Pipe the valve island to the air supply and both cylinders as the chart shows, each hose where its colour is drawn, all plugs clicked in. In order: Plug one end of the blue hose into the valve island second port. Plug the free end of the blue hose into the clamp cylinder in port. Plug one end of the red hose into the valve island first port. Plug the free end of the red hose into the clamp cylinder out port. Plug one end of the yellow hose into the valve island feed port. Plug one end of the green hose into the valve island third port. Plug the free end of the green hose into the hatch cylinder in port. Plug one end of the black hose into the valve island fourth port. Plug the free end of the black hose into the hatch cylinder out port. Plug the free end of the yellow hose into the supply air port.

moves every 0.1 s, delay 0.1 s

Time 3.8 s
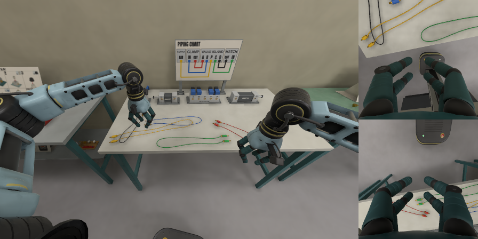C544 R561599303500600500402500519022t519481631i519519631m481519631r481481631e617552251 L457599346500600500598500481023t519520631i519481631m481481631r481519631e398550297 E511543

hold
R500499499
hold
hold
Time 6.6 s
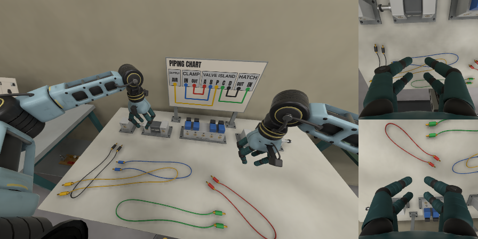C544 R560600302500600500402500519022t519481631i519519631m481519631r481481631e616553248 L457600346500600500598500481023t519520631i519481631m481481631r481519631e397550294 E511543

B539488509
B534489508
B529491508
B523493506
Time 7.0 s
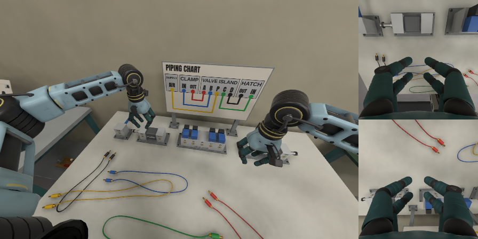C544 R560600302500600500402500519022t519481631i519519631m481519631r481481631e616553249 L457600346500600500598500481023t519520631i519481631m481481631r481519631e397550295 E511543

B518494504
B512496503
B506498502
hold
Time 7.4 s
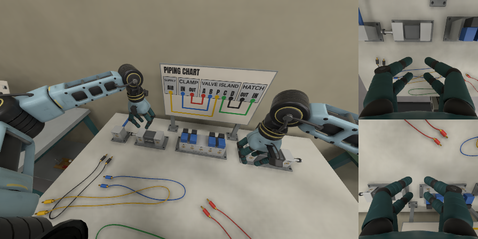C544 R560600302500600500402500519022t519481631i519519631m481519631r481481631e617553250 L457600346500600500598500481023t519520631i519481631m481481631r481519631e398550296 E511543

hold
hold
hold
hold
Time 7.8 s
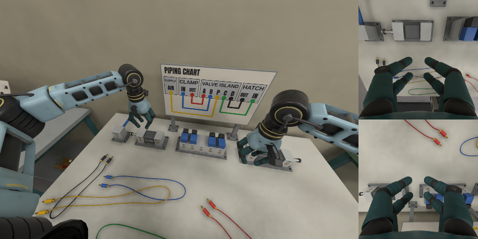C544 R561600303500600500402500519022t519481631i519519631m481519631r481481631e617553252 L457600346500600500598500481023t519520631i519481631m481481631r481519631e398550297 E511543

hold
hold
hold
hold
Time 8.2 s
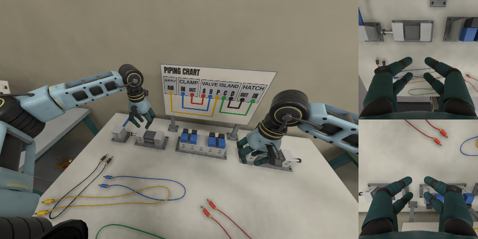C544 R561600303500600500402500519022t519481631i519519631m481519631r481481631e617553251 L457600346500600500598500481023t519520631i519481631m481481631r481519631e398550297 E511543

L503501497499499498500
L510503494498498493500
L520504488495495485500
L532504481492491477500e492506494
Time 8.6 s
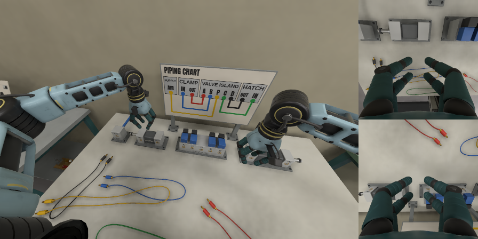C544 R561600303500600500402500519022t519481631i519519631m481519631r481481631e617553251 L459601345504600498598495482023t519520631i519481631m481481631r481519631e398551297 E511543

L542500475488486468500e487508490
L552491472484481460500e484508486
L557479472479474454500e481512483
L557463478473466449500e479513480
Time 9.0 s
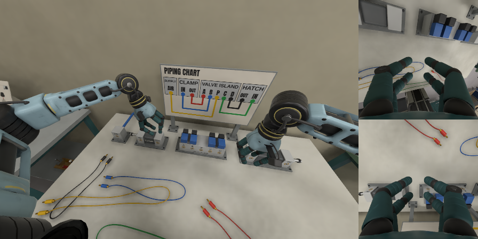C544 R561601303500600500402500519022t519481631i519519631m481519631r481481631e617553251 L475601337542590488591458502023t519520631i519481631m481481631r481519631e394554294 E511543

L550448489465458446500e477513477
L536437505457450445500e476512472
L515435524450444445500e476512469
L490443544443438447500e476509466
